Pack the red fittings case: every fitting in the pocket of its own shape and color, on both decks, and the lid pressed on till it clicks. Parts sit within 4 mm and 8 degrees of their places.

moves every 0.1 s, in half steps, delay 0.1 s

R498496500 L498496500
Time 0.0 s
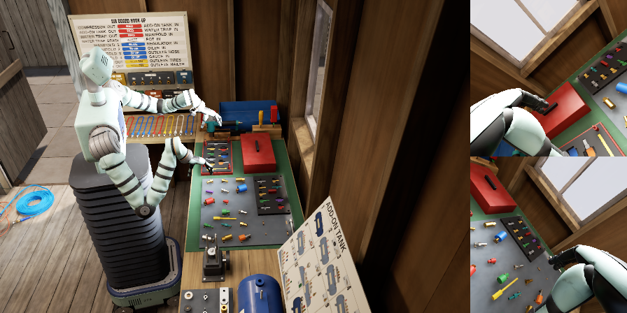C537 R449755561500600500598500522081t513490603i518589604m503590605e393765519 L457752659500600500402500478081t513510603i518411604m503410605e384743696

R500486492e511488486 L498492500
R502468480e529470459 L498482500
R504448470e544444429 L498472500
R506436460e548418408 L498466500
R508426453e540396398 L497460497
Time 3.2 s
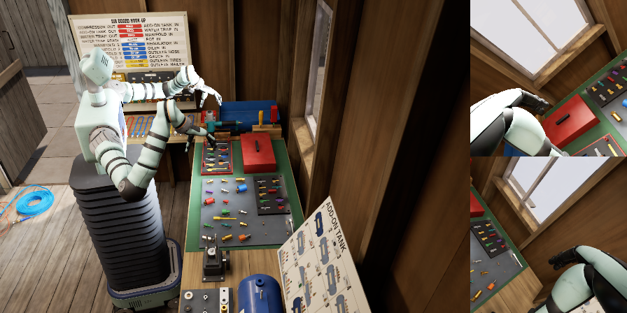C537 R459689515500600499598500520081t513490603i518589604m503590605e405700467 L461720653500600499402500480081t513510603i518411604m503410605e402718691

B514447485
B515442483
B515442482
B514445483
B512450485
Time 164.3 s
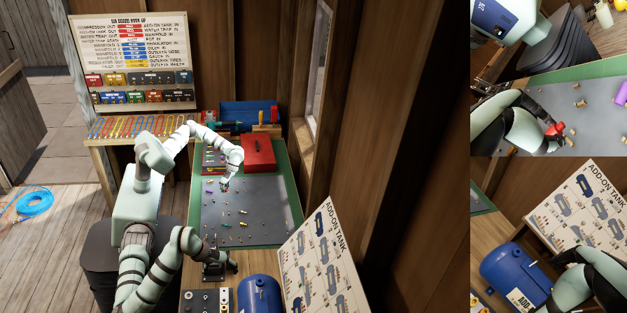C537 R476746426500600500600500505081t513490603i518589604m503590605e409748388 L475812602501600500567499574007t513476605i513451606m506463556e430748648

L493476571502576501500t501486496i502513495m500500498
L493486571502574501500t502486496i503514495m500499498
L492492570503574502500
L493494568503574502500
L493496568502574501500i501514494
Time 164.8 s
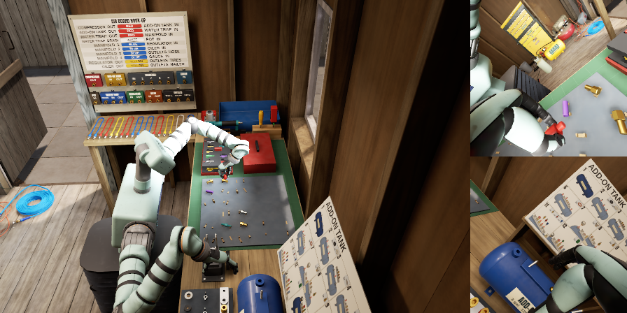C537 R476746426500600500600500505081t513490603i518589604m503590605e409748388 L474807622501600499599499512007t513476605i515451606m506462553e432742646

L493498568502574501500
L492498570503576499500
L493498571503576499500
L492498573503574499500
L492496573503574499500
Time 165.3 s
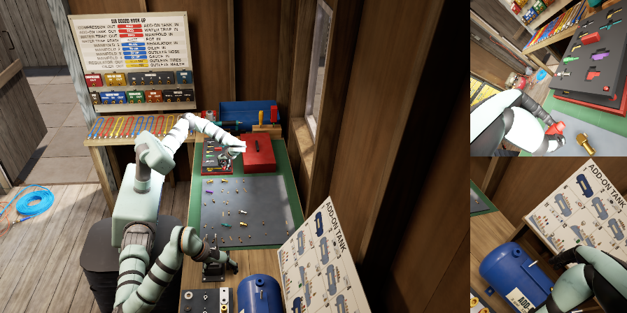C537 R476746426500600500600500505081t513490603i518589604m503590605e409748388 L472807641500600499583499444007t513476605i513451605m506462553e426736648

L491496575502576501500
L492498577502576501500
L493500580501574498500
L491512575501568498500
L491526563503560499500
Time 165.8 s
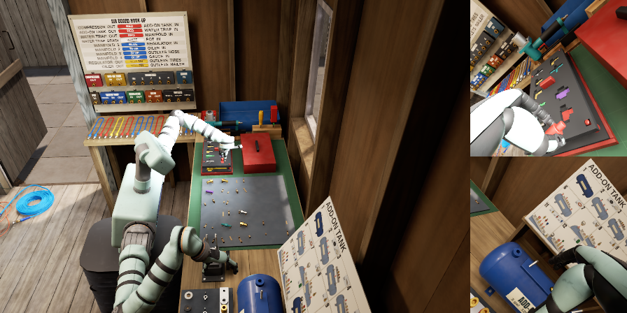C537 R476746427500600500600500505081t513490603i518589604m503590605e409748388 L471808662500600499527499404007t513476605i513451605m506462553e408736653

L495530539501540498500
L498530515501518498500
L500518504
Lt501488497i502511496
Lt501492498i501507498
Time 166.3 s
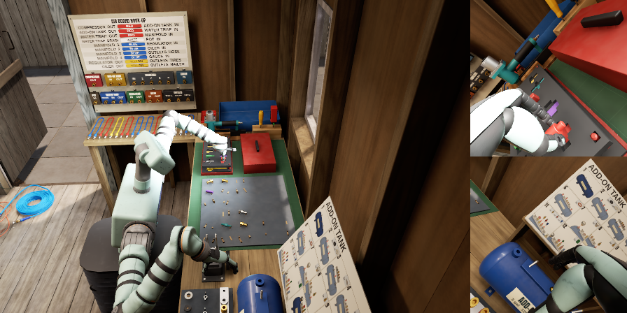C537 R476746427500600500600500505081t513490603i518589604m503590605e409748388 L471815669499600500503500400007t513476605i513451605m506462553e405737653

L496496500t501493498i501506498m500500501
hold
L497500501499498502500
L499504502501496503500m500500501
L499508502501496503500
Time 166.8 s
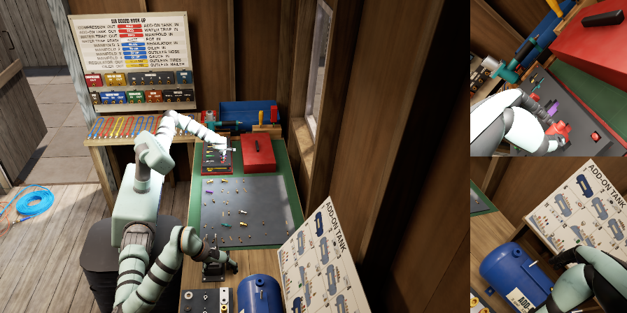C537 R476746427500600500600500505081t513490603i518589604m503590605e409748388 L470815669499600500504500400007t513476604i513450605m506462554e406737653

L498510499
L498508499
L497504501
L497502501
Lt500492498i501509497
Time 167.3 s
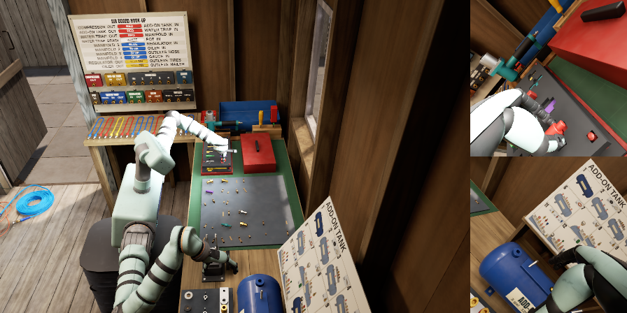C537 R476746426500600500600500505081t513490603i518589604m503590605e409748388 L470818669498600500505500400007t514476604i513450605m506462554e407737653

Lt500491498i502510497
Lt500490497i502511496m500500499
Lt500492498i501509497
Lt500497499i500503499
L494502501497500501500t501501500i500499500m500500501
